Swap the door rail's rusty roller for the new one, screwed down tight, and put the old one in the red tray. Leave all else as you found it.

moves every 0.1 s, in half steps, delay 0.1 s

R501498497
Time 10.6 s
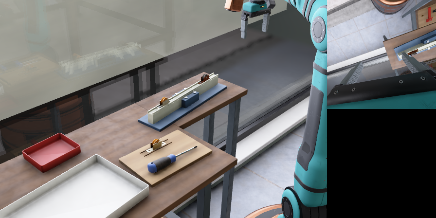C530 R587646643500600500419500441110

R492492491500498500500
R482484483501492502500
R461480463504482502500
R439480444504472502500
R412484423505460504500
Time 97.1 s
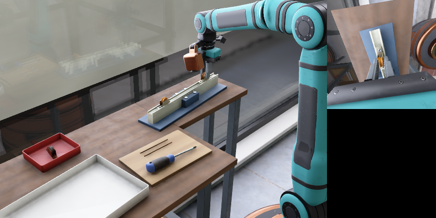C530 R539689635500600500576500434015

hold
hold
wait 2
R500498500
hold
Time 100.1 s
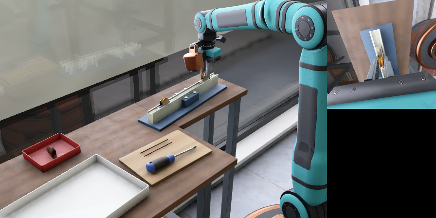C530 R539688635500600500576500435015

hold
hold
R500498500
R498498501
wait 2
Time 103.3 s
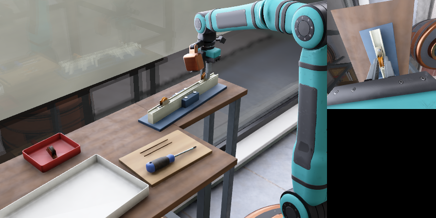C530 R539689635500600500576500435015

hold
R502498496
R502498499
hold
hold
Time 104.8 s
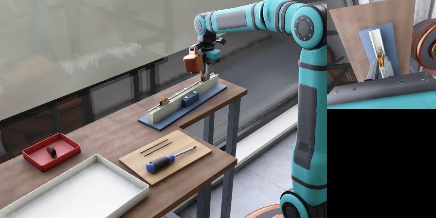C530 R539690635500600500576500435015

hold
hold
hold
hold
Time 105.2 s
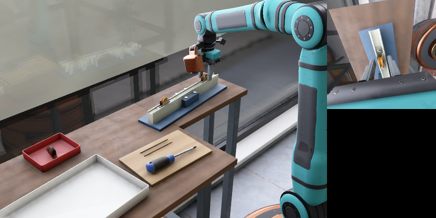C530 R539690635500600500576500435034

hold
R500480500
R500462496500502500521
R491444475498512501500
R482438448497526502500
R463448410496546505500
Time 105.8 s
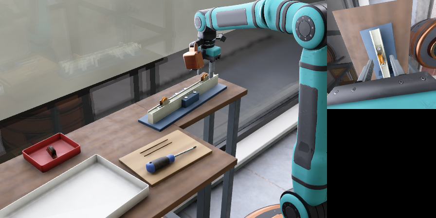C530 R539686634500600500574500433055

R451462380497566507500
R443480359495582508500
R439490349495592510500
R438496348496600512500
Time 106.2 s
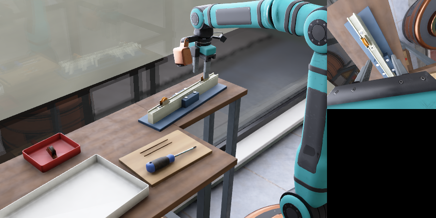C530 R531679617497600499549501413055

R439496349497606514500
R442496357500606514500
R444498365501604513500
R449500376503598512500
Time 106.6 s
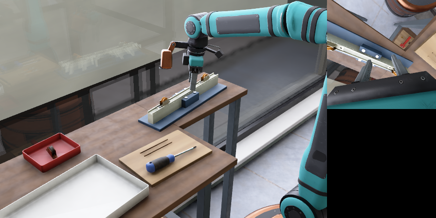C530 R520678590489599503484501401055

R453500383504594514500
R456498388506592513500
R457498390506590510500
R459496393508590509500
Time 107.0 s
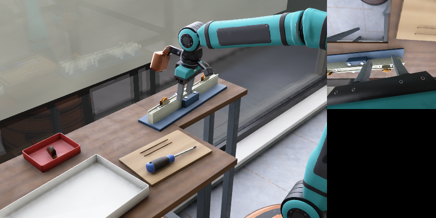C530 R513679573487599511440501420055

R460498395507588507500
R460498395509588506500
R461498392509588506500
R461498388509590504500
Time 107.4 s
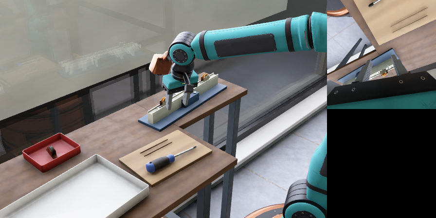C530 R505678553492597523406501466055

R459496382510592501500
R457498374509594499500
R455500363511596498500
R453500357510596496500
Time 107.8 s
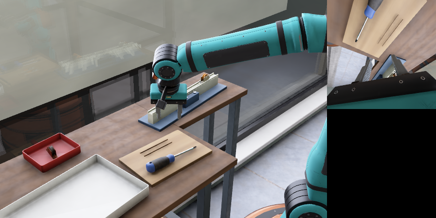C530 R499678537503596529401500511055

R454504359508588495500
R457508367506578494500
R464514386504562495500
R472518409501548494500
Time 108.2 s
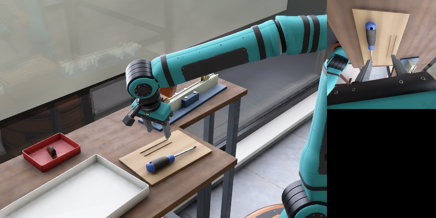C530 R491679514520594529419499559055

R482520438500532496500
R489518464498522497500
R497512483
hold
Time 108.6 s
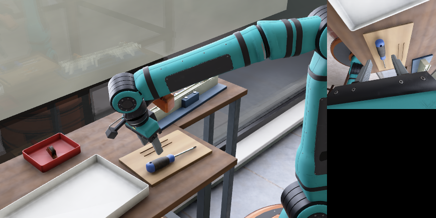C530 R487682501529593525435500576055

hold
hold
hold
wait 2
R503498501
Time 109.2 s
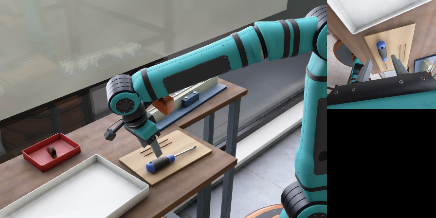C530 R487683500529593524436501577055

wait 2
R503498501502500499500
R508510505507500493500
R511524510515502483500
R514548515522502472500
R516566518528504466500
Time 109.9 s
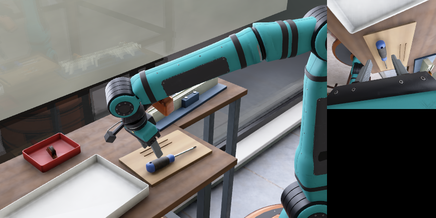C530 R488686501534590528436500577055

R514570515524502471500
R511562510516502481500
R508548505
R504534502
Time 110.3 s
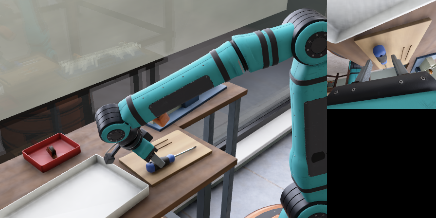C530 R489696504547580538437500578055

R503520501
R502508499500500500460
R502502499500500500460
R502498499500500500460
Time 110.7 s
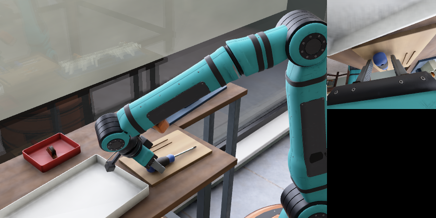C530 R489701504549579538438500578033

hold
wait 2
R503482501497500507500
R503462501491500512500
R507428503481500526500
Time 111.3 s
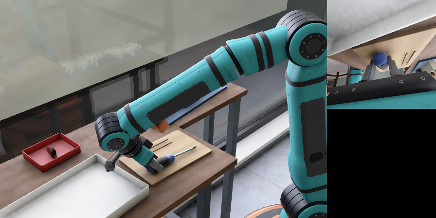C530 R489700504547580538438500578033

R510402505469500538500
R519382512459500551500
R526372519451500561500
R536372527445500570500
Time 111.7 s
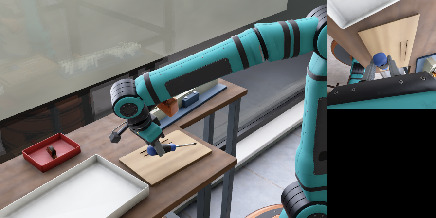C530 R491685505528593522438501578033

R544382534442500576500
R549404538445500574500
R550426539448502568500
R548446539454502562500
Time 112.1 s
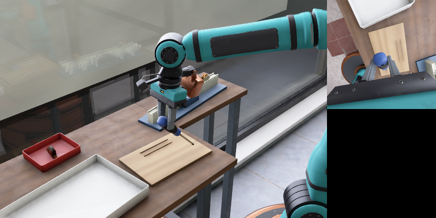C530 R499665511483597485437501578033

R547464537457502555500
R547474534460500553500
R546484535461500550500
R544492534462500549500
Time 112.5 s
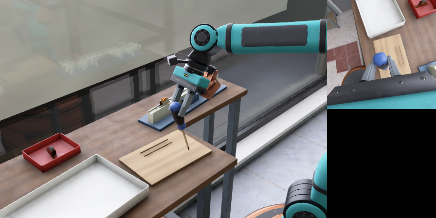C530 R507660517455581462437501578033

R533496527472502539500
R519498516483502522500
hold
hold
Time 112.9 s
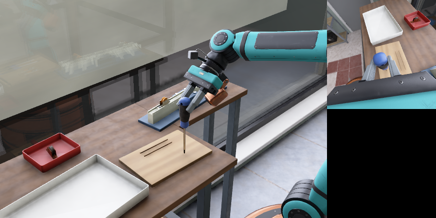C530 R511660521442566453438500578033

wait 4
R501498497
hold
hold
hold
R502502499501500502505
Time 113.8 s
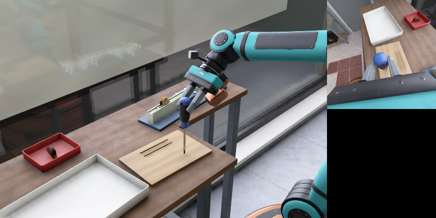C530 R511660521442566453437500578033

R502506499
R502508499
R502508499
R502506499505500492500
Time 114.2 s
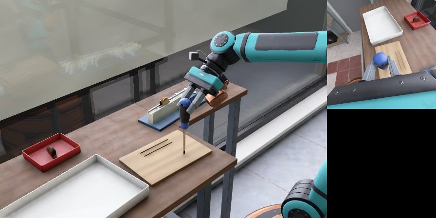C530 R511661521441566453437500578033

R501510497511500484500
R501512497519500474500
R502514499525500468500
R501516502529500463500
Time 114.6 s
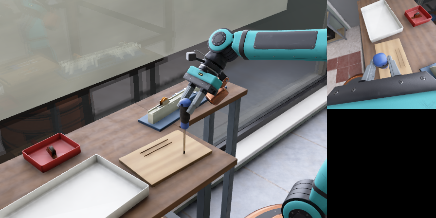C530 R511661521449575459437500578033

R501516502531500462500
R501516502531500462500
R503516501531500462500
R503514501531500462505
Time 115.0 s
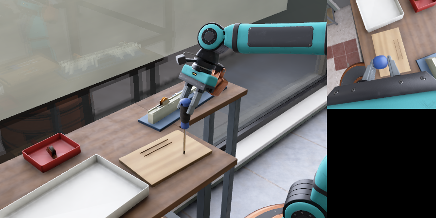C530 R511662521464588471437500578032

R504514502531500459500
R504514502530502460500
R505512504528502461500
R505512504527500464500
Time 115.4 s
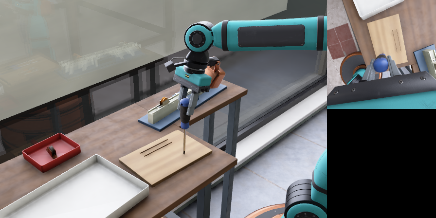C530 R512663522485598489438500578032

R505512504525500468500
R504510502518500477500
hold
hold
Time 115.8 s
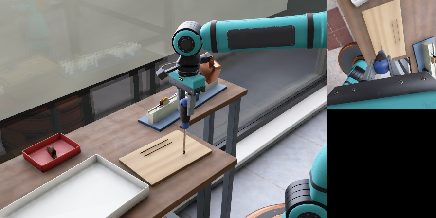C530 R512664522499600499438500578032

hold
hold
R502490499501498497490
R503470501501492497500
R504434510500472500500
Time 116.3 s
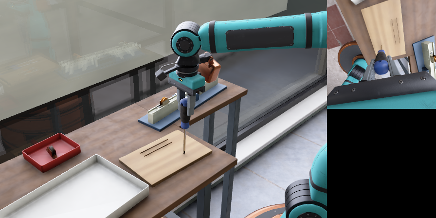C530 R513663523500600500437500578032

R508404524500448500500
R515394554501422502500
R521402583500404500500
R526424602500394500500
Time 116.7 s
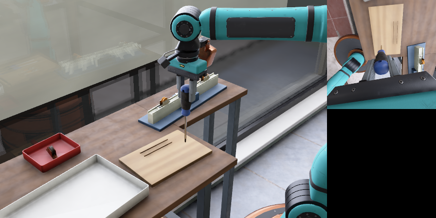C530 R514649528500600500416500555031

R528446610500392500500
R529466611503392501500
R528480612503392501500
R527488611503390501500
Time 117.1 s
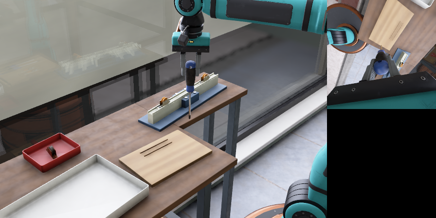C530 R518640546500600500400500495031

R528494610500388500500
R529498607500386500500
R529498607500384500500
R528498605503382501500
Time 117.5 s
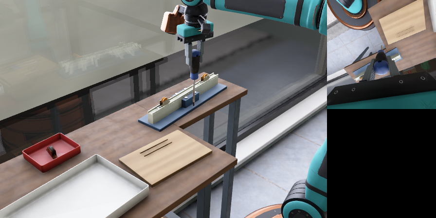C530 R522639564500600499423500436031

R527498603503382501500
R529500602503384501500
R529498602500384500500
R530498601500384500500
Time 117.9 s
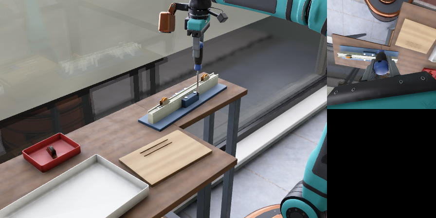C530 R526640581500600500480500402031

R531498603500382500500
R533498606502382499500
R536498610502380499500
R536498614502380499500
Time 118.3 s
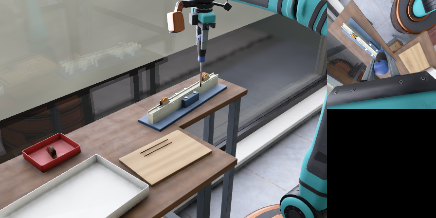C530 R531640599499600500546500411031

R538500618502380499500
R540500624502382499500
R541506630502386499500
R541512630502392499500
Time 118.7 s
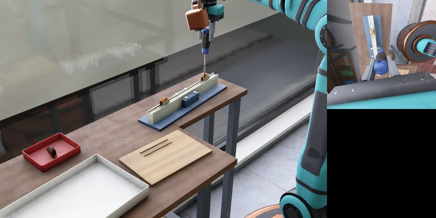C530 R537640616499600500589501454031

R537520616502408499500
R530528590502428499500
R519532554502454499500
R509530522502474499500
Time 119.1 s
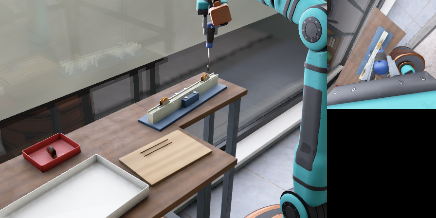C530 R543643636499600499600501507031

R503518505
hold
hold
hold
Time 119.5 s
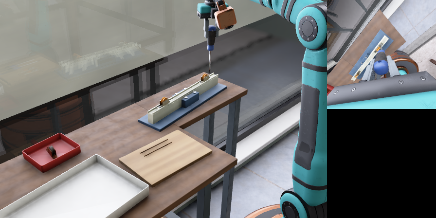C530 R544647639500600500598500519031

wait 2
R501500497
R499508498
R499518498
R499522498
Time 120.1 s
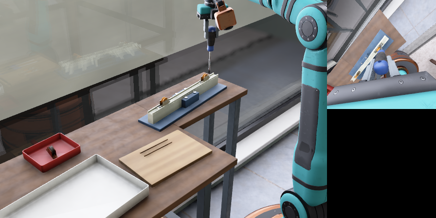C530 R544648639500600500598500519031

R499520498
R499514498
R499510498500506500500
R499508498500544500500
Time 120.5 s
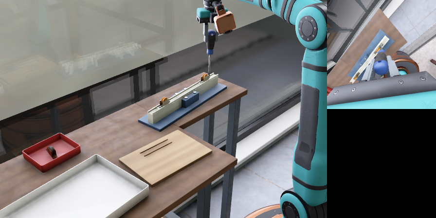C530 R544652639500600500598500518031

R497504499501588502500
R496504500501622502500
R495504503501634502500
R495504503501638502500
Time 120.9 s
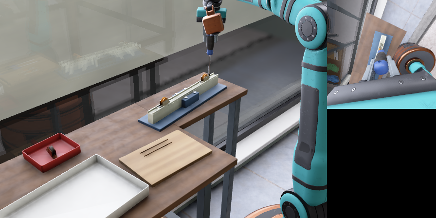C530 R543652640501600500592499462031

R498504504501640502500
R498504504501640502500
R500504504501640502500
R500504504501640502500
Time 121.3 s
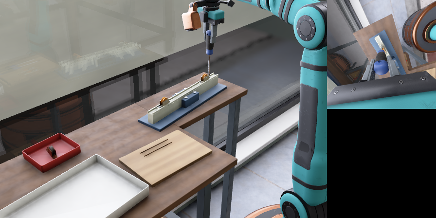C530 R543652640501600499537499407031

R500504504503640501500
R502504503503642501500
R503504505503642501500
R505504504503640501500
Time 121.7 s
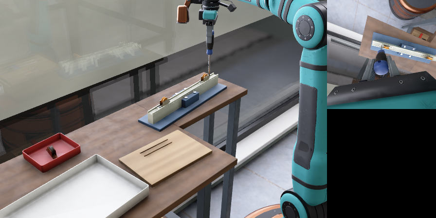C530 R543652641500600499458499409031

R505504504504642500500
R506504501504644500500
R506504501503644498500
R506504499503642498500
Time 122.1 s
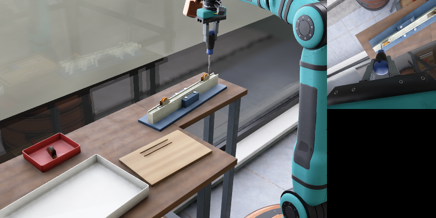C530 R544652642499600499405499469031

R506504499503642498500
R505504497503642498500
R505504497503640498500
R504504495501640497500
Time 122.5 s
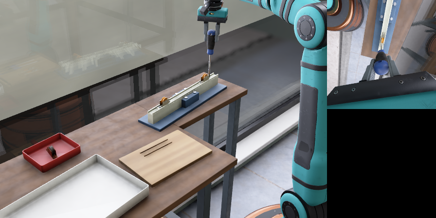C530 R544652641499600499412500547031

R504504495501640497500
R503504493501640497500
R501504494501640497500
R500504493501640497500
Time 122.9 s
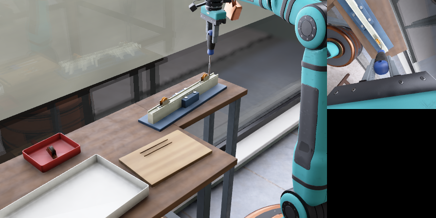C530 R545652641499600500473500596031

R499504494499640498500
R499504494500640500500
R497504495500640500500
R497500495500616500500
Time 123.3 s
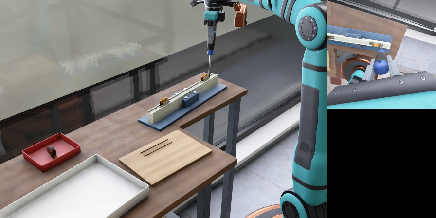C530 R544652640500600500551500586031

R498490497500574500500
R502486499500510500500
R503486501500442500500
R504490500500394500500
